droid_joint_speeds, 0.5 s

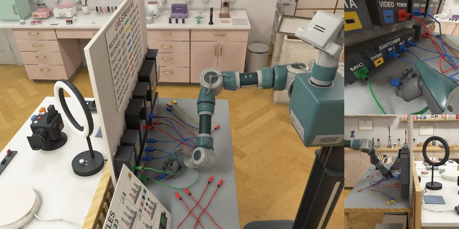R joints 87 10 -123 90 -138 86 2, 610 -9 15, 57 18 -80, 30 -95 0, 15, tips 15 25 124, 15 68 125, 6 43 74, -10 40 66, -21 39 60. Torso joints 731. Base. Camera 576 896 972, 0 -81 -58, -100 3 -3

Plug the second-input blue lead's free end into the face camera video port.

[-0.02, 0.04, 0.02, 0.01, -0.08, -0.06, -0.08, 0.88, 0.001, 0.009, 0.000, 0.000, -0.011, 0.001, 0.000, 0.000, 0.000, 0.000, 0.000, 0.000, 0.000, 0.000, 0.000, -0.001, 0.000, 0.000, 0.000]
